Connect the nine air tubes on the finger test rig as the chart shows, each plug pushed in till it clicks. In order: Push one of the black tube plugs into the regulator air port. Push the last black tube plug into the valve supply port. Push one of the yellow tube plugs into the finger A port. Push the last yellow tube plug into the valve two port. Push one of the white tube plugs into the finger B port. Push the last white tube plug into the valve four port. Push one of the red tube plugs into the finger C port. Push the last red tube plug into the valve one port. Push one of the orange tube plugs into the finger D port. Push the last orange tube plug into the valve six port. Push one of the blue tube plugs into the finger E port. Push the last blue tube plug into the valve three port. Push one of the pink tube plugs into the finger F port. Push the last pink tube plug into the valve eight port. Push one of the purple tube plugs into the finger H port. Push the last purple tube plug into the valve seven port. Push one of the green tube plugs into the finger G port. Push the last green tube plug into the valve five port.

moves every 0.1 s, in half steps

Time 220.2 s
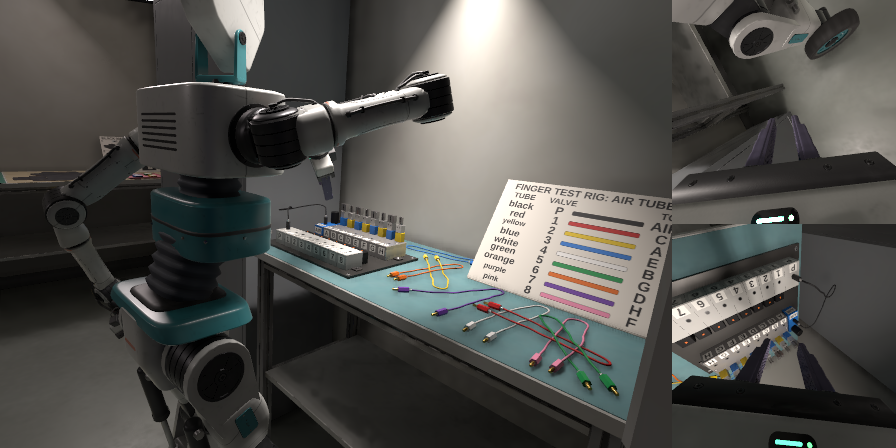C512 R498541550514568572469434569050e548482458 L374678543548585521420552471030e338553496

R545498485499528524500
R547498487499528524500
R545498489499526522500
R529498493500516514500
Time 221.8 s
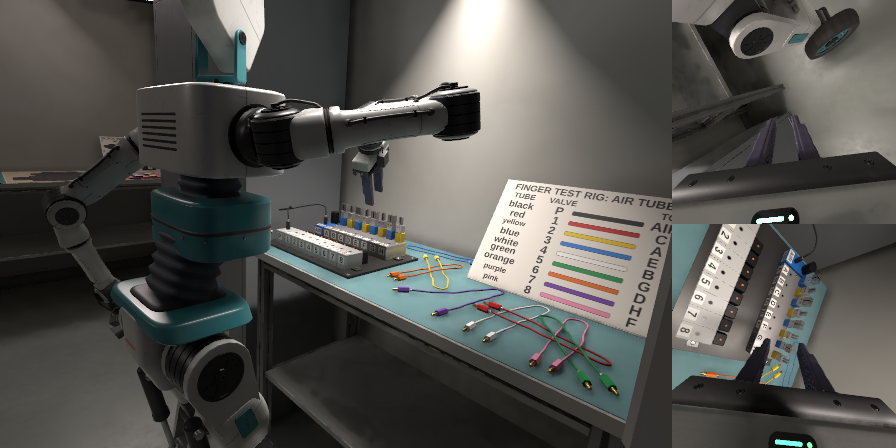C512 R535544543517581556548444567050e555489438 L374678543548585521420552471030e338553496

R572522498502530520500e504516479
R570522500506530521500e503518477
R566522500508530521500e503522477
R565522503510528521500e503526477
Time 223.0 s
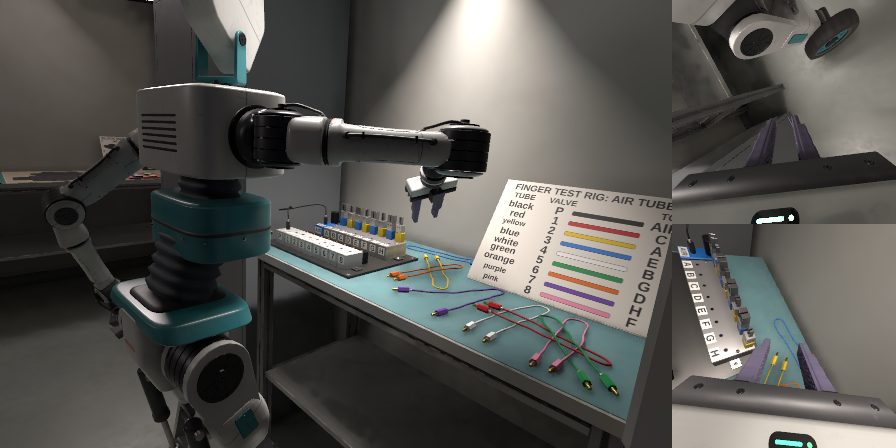C512 R573558547510570571596475511050e556505425 L374678543548585521420552471030e337553495

R543516509521520524500
R541518509519520524500
R541526509519518524500
R537540510519516522500
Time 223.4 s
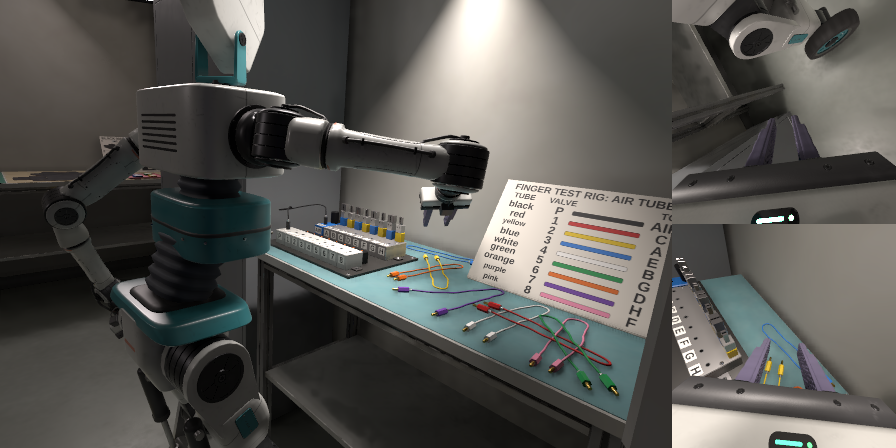C512 R582563549508561579600493495050e556511424 L374678543548585521420552471030e338553495

R529562507514512517500e495536507
R516574502507508509500
R506550501
hold
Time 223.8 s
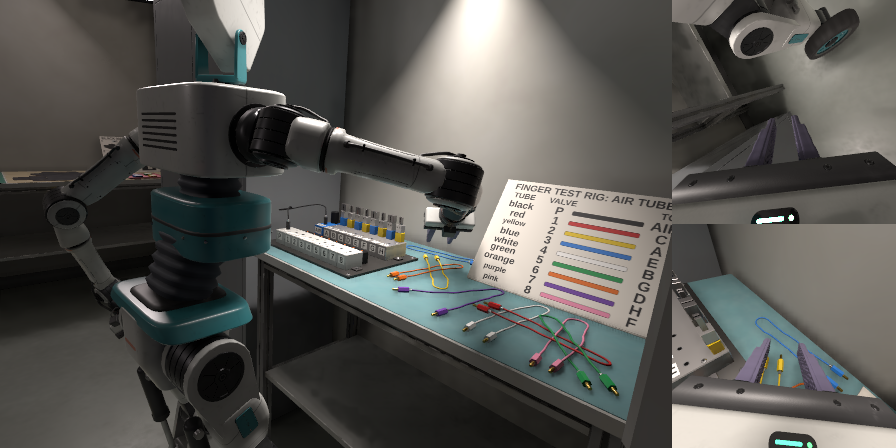C512 R585575550508557582599500490050e555519426 L374678543548585521420552471030e338553496

hold
hold
hold
R500500500500500500473
hold
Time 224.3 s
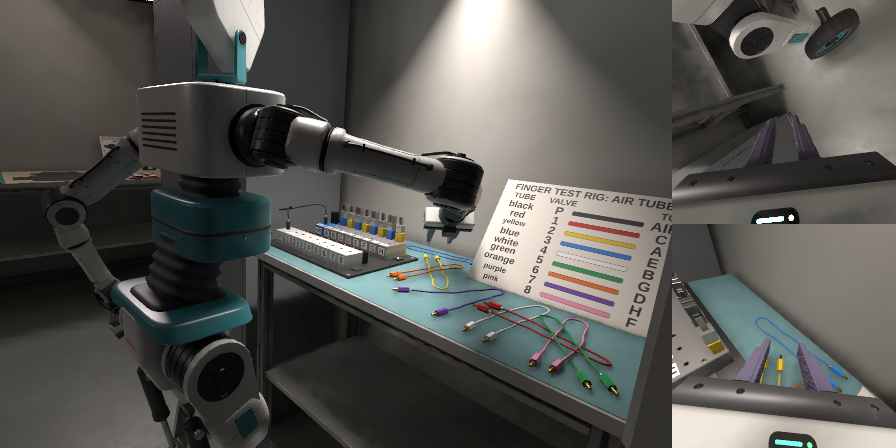C512 R585575550509557581599500490050e555519426 L374678543548585521420552471030e338553496

hold
hold
hold
hold
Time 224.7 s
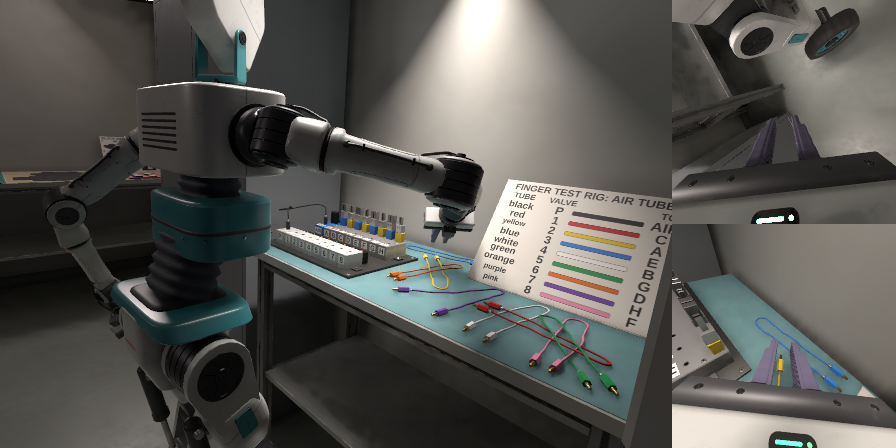C512 R585575550509557581599500490023e555519426 L374678543548585521420552471030e338553496

R500514498
R499538494500496500500
R499550490500494500500
R499546492502496500500
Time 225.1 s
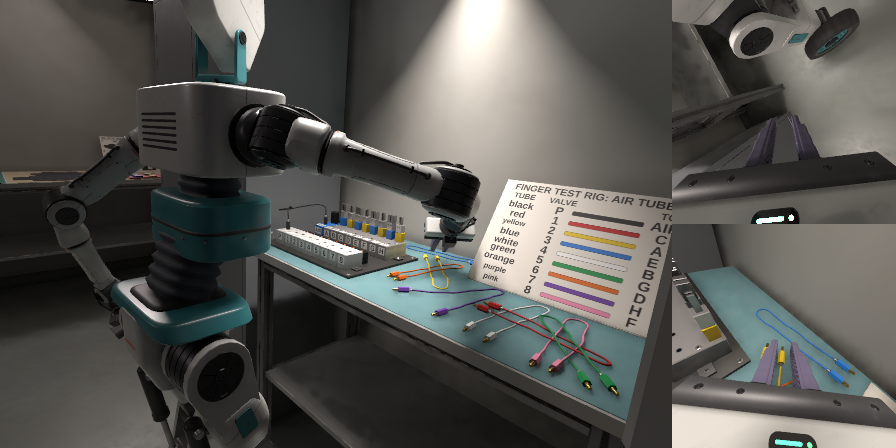C512 R585583549506557582600500492023e554523427 L374678543548585521420552471030e338553496

R497538494
R497534494500498500500
R502524496
hold
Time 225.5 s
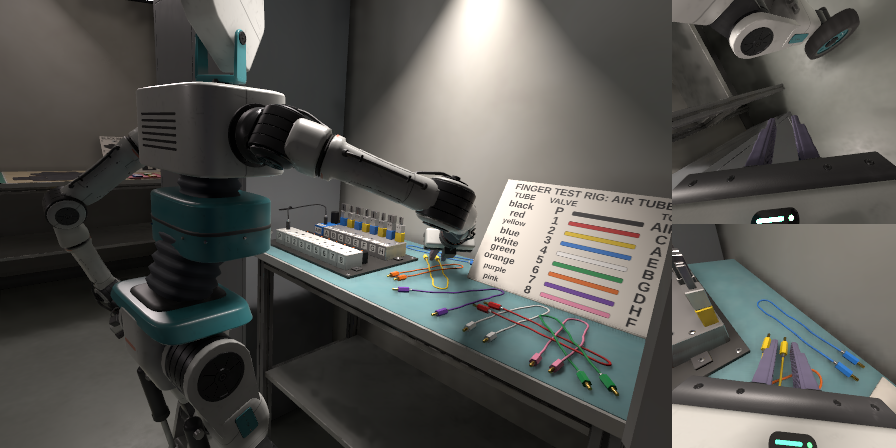C512 R585589548505557582600500494023e552528427 L374678543548585521420552471030e338553496

R500504500500502500476
hold
hold
hold
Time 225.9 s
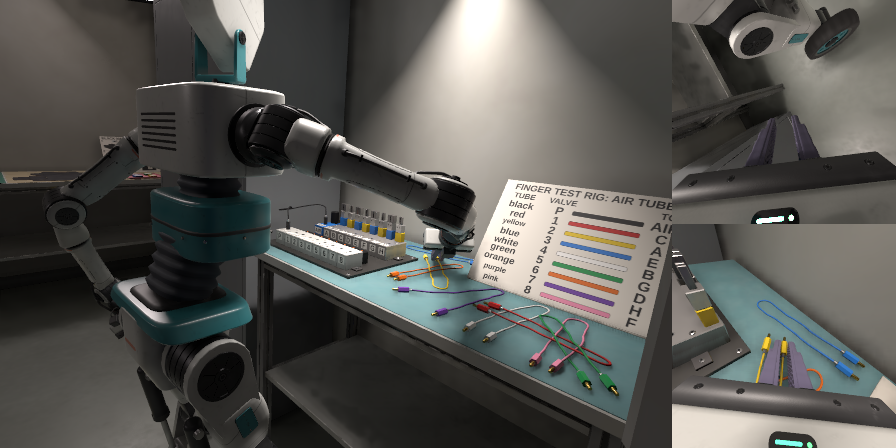C512 R585589548506556582600500493012e552528427 L374678543548585521420552471030e338553496

hold
hold
R503468506492498497500
R503430512487494495500
R504406520489492491500
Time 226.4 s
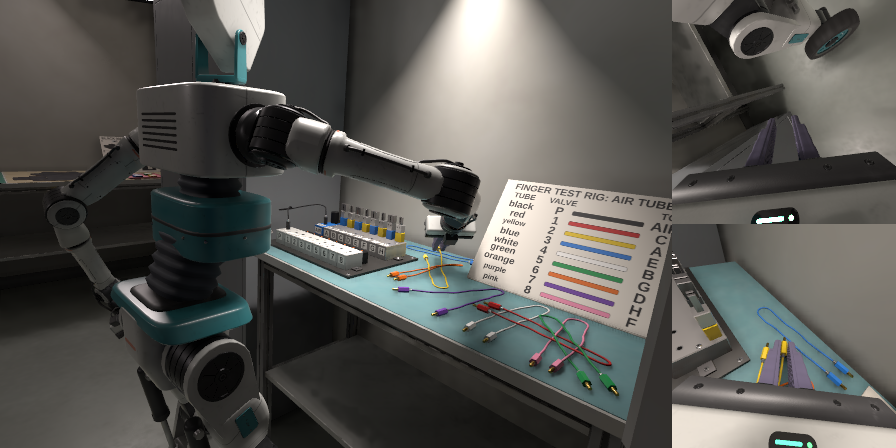C512 R585579549505561579600497496012e554522428 L374678543548585521420552471030e338553496

R501406524493490489500e512448519
R499404528496488486500e508454519
R497404527498486486500e506456519
R492402519496486486500
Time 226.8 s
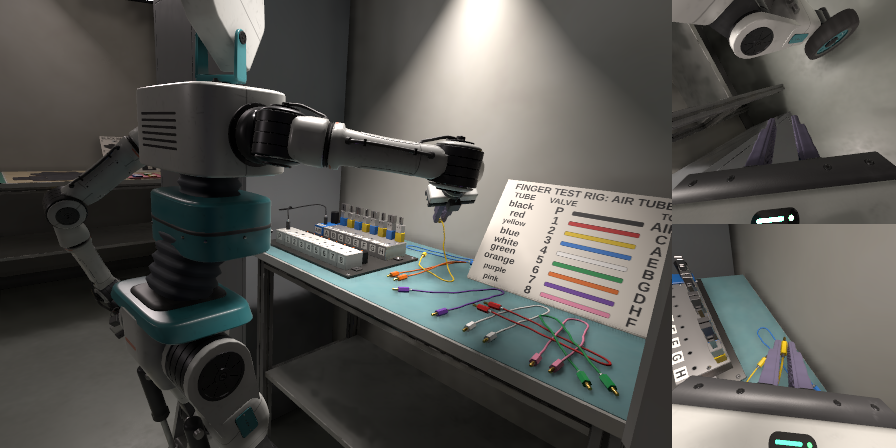C512 R585560555505563578599488504012e556512432 L374678543548585521420552471030e338553496

R489402507494486485500
R484400500492484485500
R481400496492484485500
R479402494492486485500
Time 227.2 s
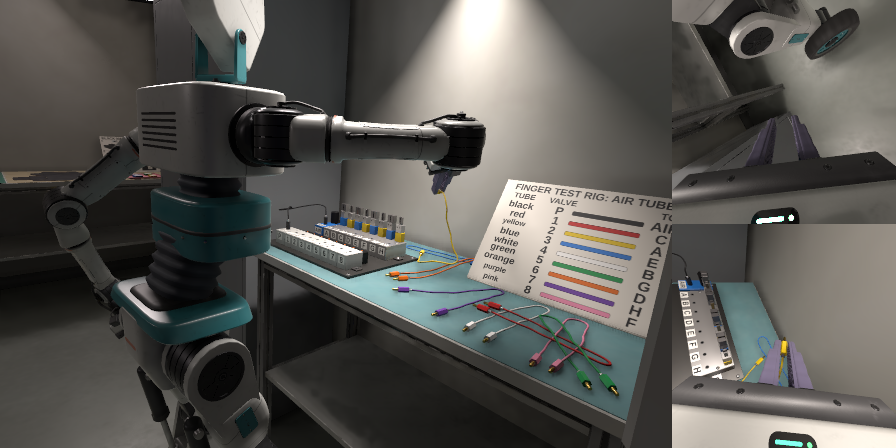C512 R581535555504566575595475518012e556502433 L374678543548585521420552471030e338553496

R479402494494486485500e497450506
R481402494494488485500
R481402494494488483500
R481402494496490482500
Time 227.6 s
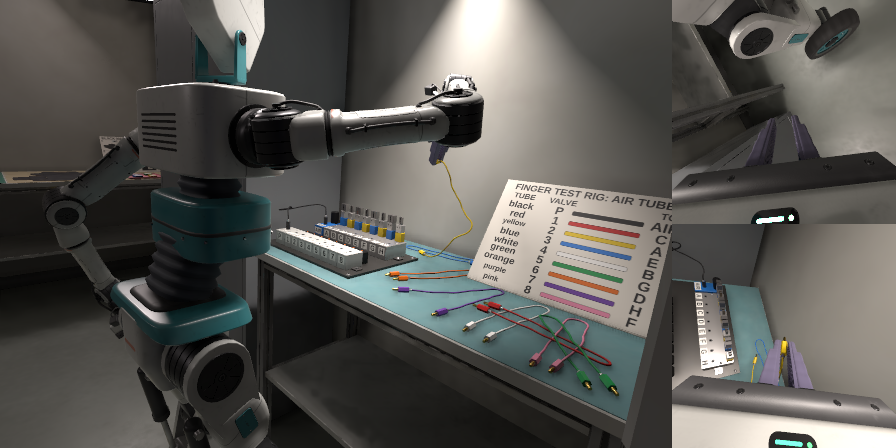C512 R577513553506569572589464528012e555491435 L374678543548585521420552471030e338553496

R481402496496492482500
R484400498498494482500e487448514
R488400499500494482500e485448514
R492400501502496480500e483452514
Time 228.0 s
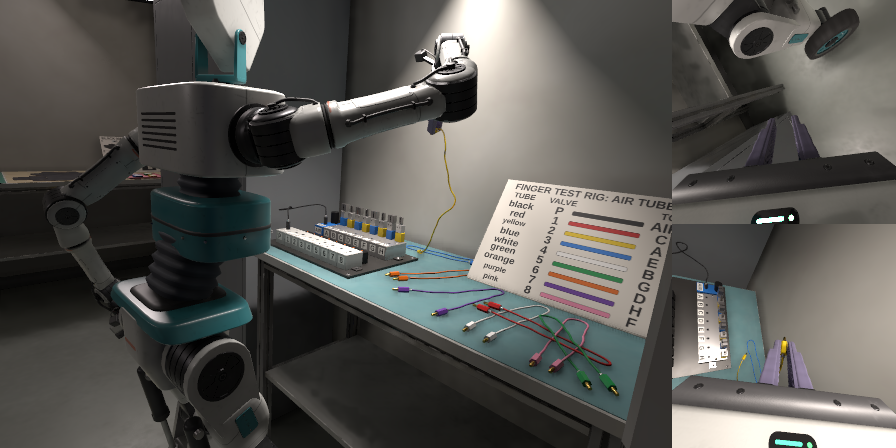C512 R574491553511568572582452532012e553480438 L374678543548585521420552471030e338553496

R496398502506500479500e483456514
R498396504508500481500e481456512
R500396504508500481500e480456514
R504394504510502481500e477458513
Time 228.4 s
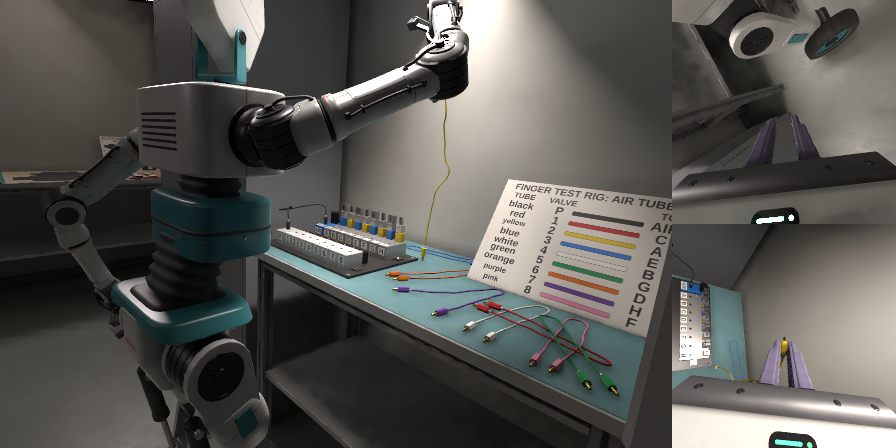C512 R573471553520563575575441530012e548470442 L374678543548585521420552471030e338553496

R504402502510504481500
R502440500507502487500
R500480500
hold
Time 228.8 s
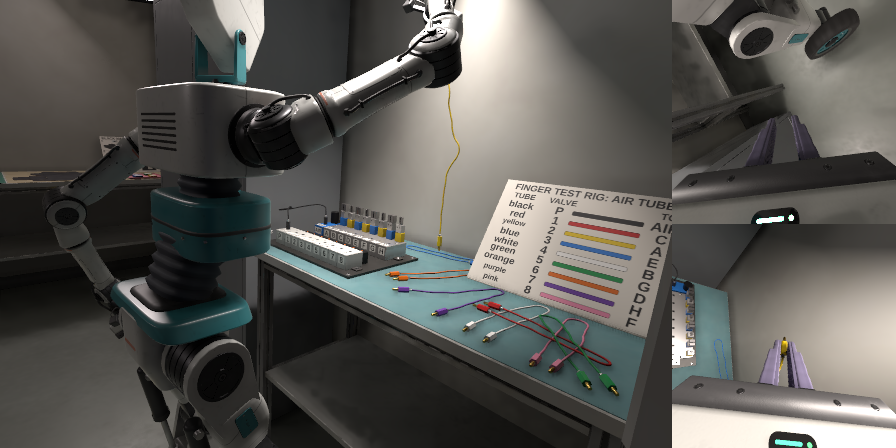C512 R574457554527557578569433526012e545465443 L374678543548585521420552471030e338553496

hold
hold
hold
hold
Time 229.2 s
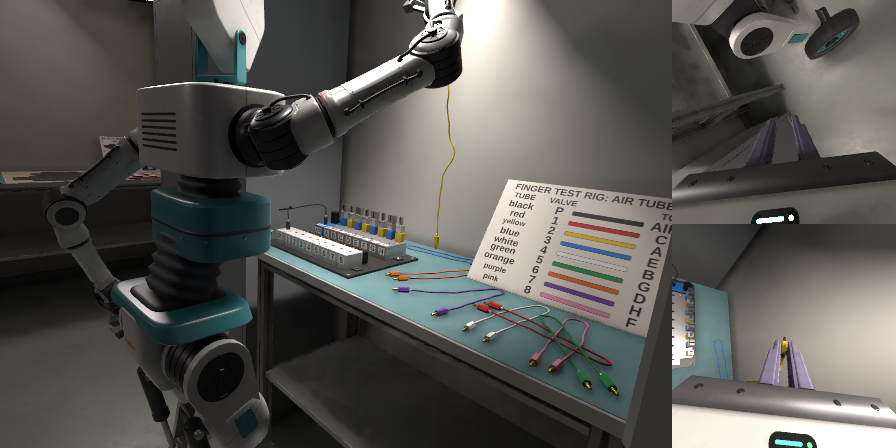C512 R574457554527557578569433526012e545465443 L374678543548585521420552471030e338553496

hold
hold
hold
hold
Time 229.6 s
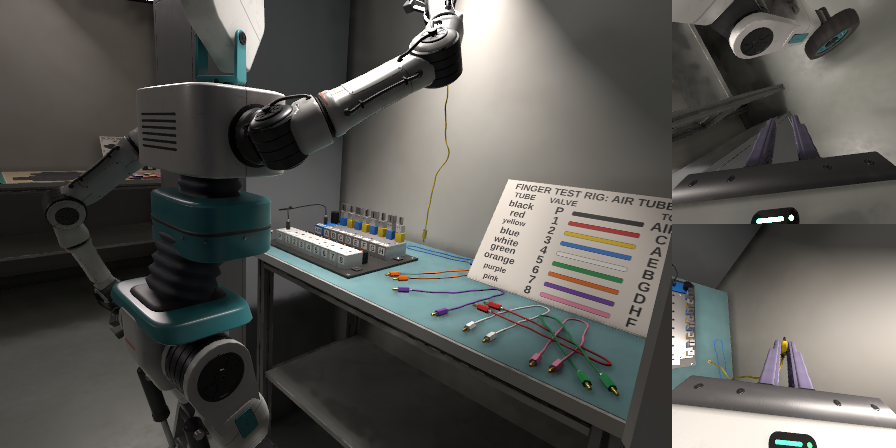C512 R574457554527557578569433526012e545465443 L374678543548585521420552471030e338553496

hold
hold
hold
hold
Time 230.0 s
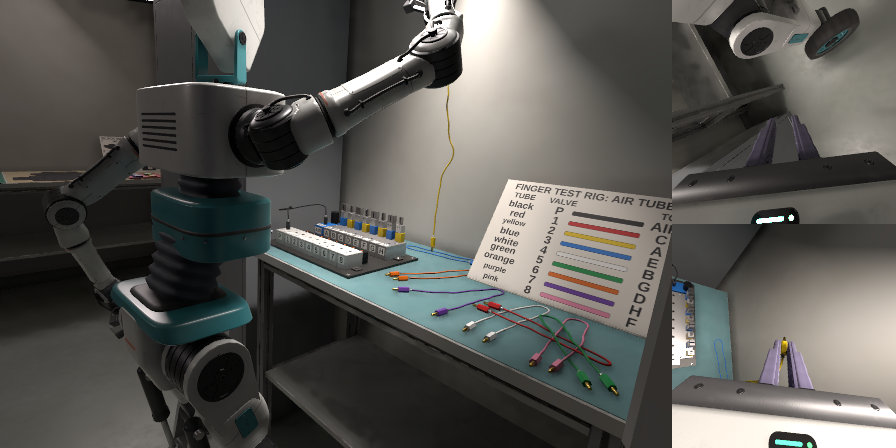C512 R574457554527557578569433526012e545465443 L374678543548585521420552471030e338553496

hold
hold
hold
hold
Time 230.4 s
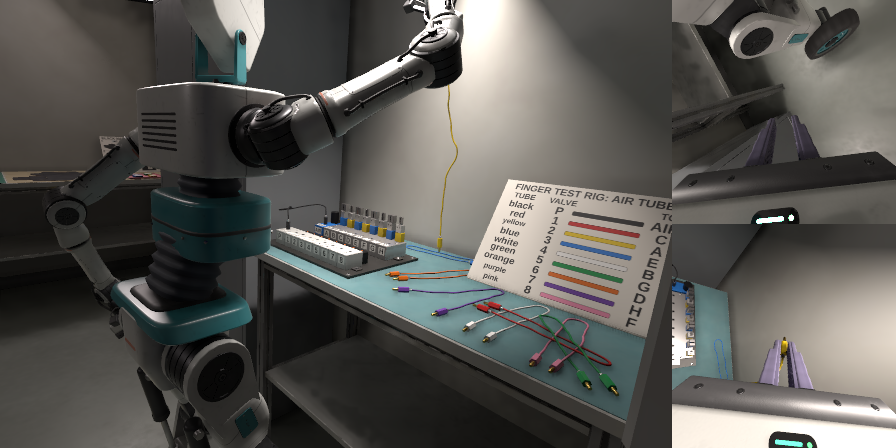C512 R574457554527557578569433526012e545465443 L374678543548585521420552471030e338553496

hold
hold
hold
hold
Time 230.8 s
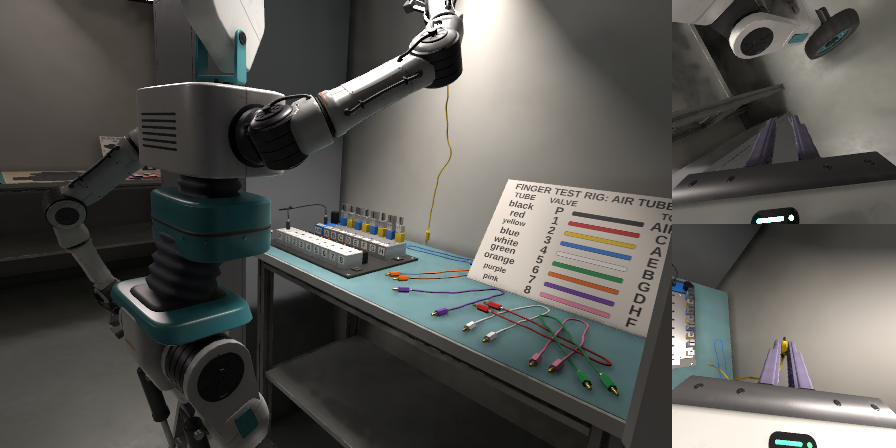C512 R574457554527557578569433526012e545465443 L374678543548585521420552471030e338553496

hold
hold
hold
hold
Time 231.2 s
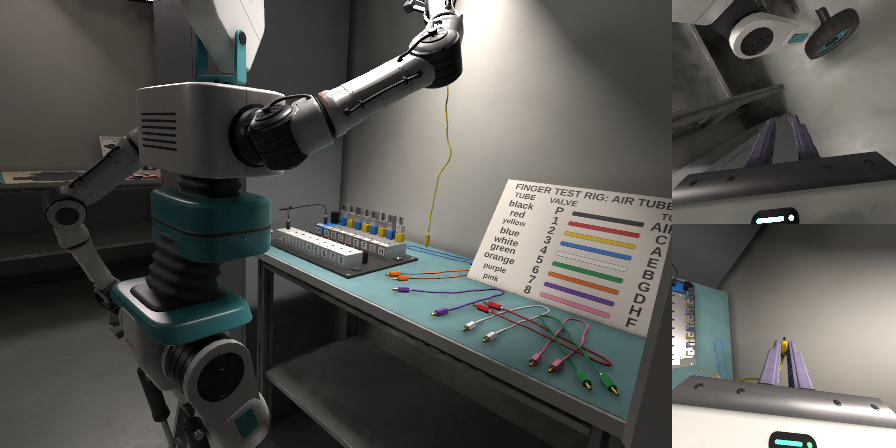C512 R574457554527557578569433526012e545465443 L374678543548585521420552471030e338553496

hold
hold
hold
hold
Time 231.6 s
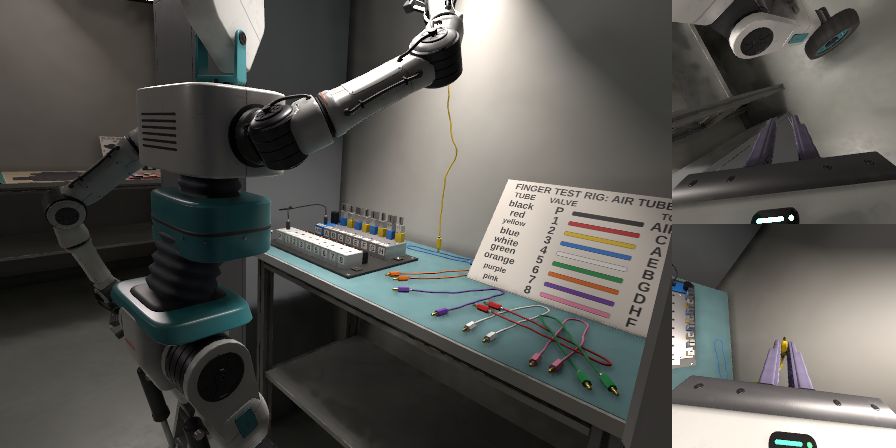C512 R574457554527557578569433526012e545465443 L374678543548585521420552471030e338553496

hold
hold
hold
hold
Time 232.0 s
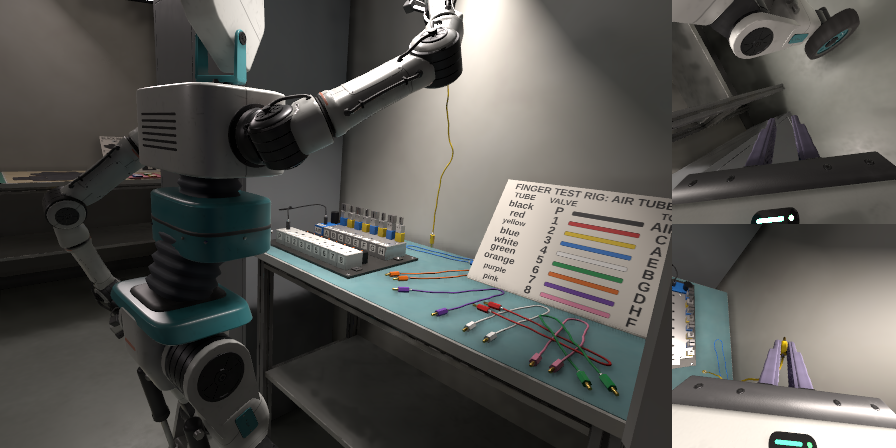C512 R574457554527557578569433526012e545465443 L374678543548585521420552471030e338553496

hold
hold
hold
hold
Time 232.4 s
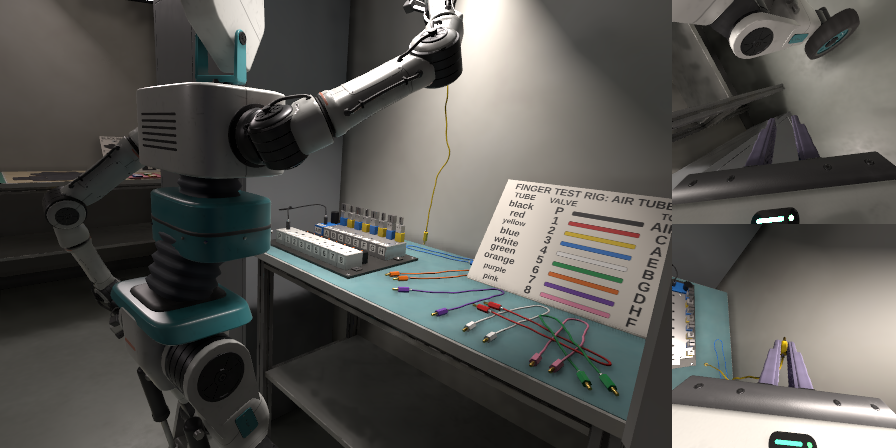C512 R574457554527557578569433526012e545465443 L374678543548585521420552471030e338553496

hold
hold
hold
hold
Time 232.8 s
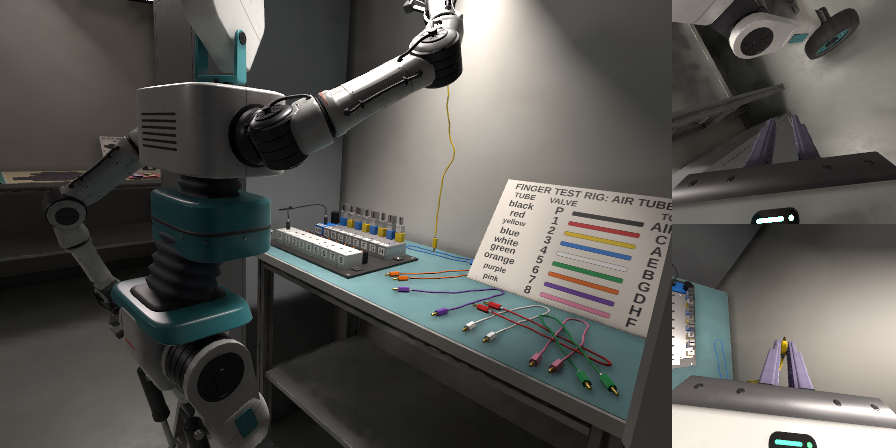C512 R574457554527557578569433526012e545465443 L374678543548585521420552471030e338553496

hold
hold
hold
hold
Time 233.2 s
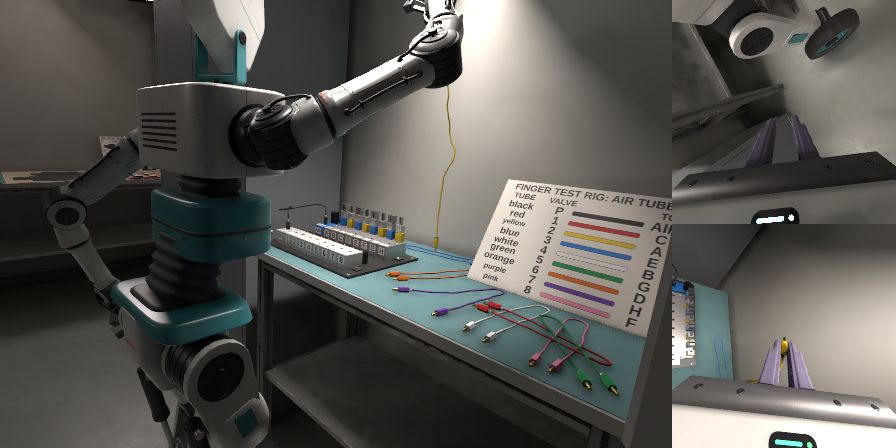C512 R574457554527557578569433526012e545465443 L374678543548585521420552471030e338553496

hold
hold
hold
hold
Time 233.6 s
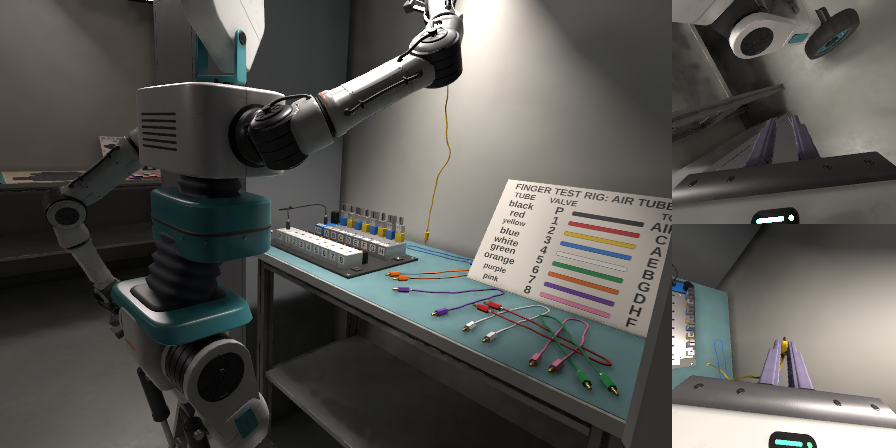C512 R574457554527557578569433526012e545465443 L374678543548585521420552471030e338553496

hold
hold
hold
hold
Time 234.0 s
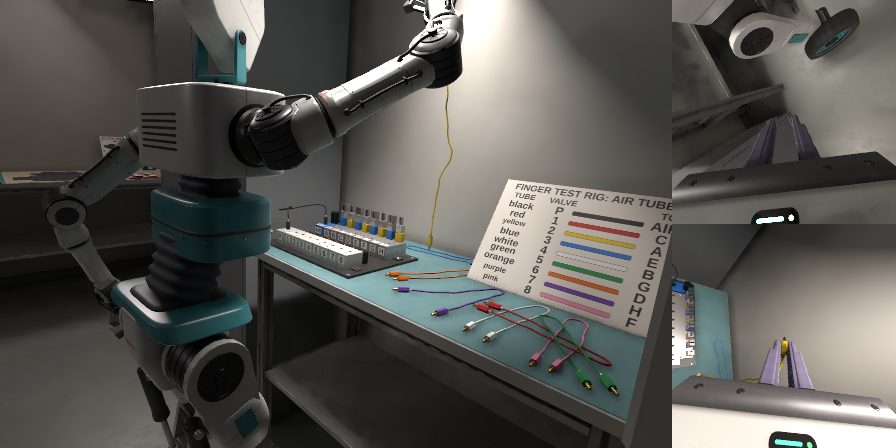C512 R574457554527557578569433526012e545465443 L374678543548585521420552471030e338553496

hold
hold
hold
hold
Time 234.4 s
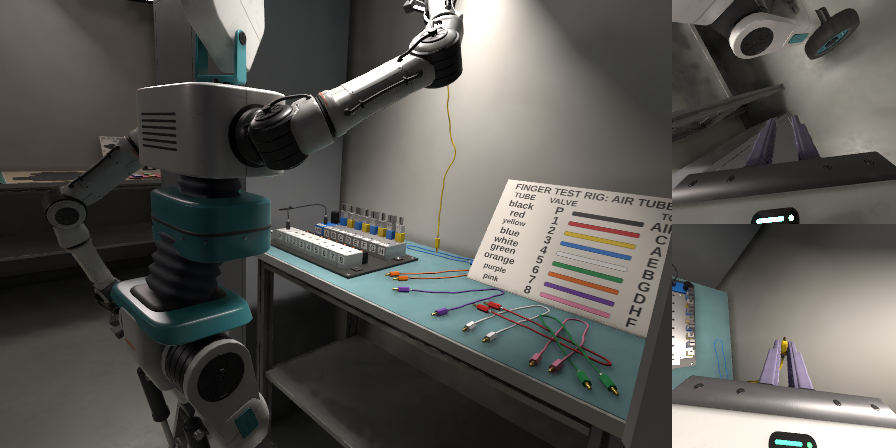C512 R574457554527557578569433526012e545465443 L374678543548585521420552471030e338553496

hold
hold
hold
hold
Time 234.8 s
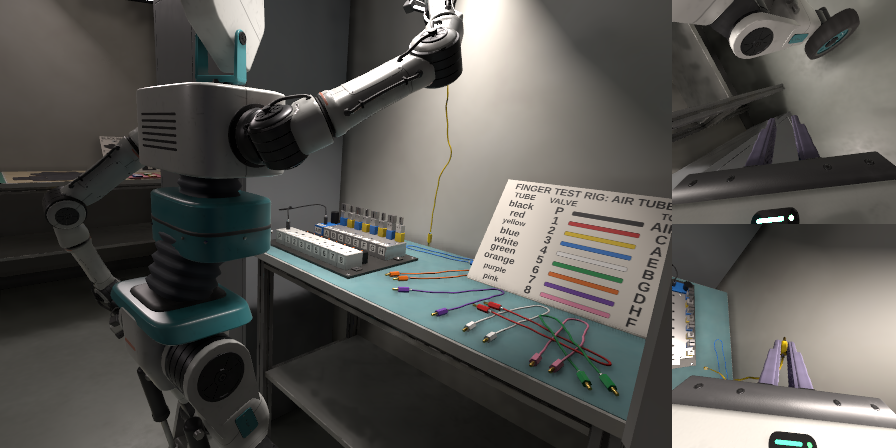C512 R574457554527557578569433526012e545465443 L374678543548585521420552471030e338553496

hold
hold
hold
hold
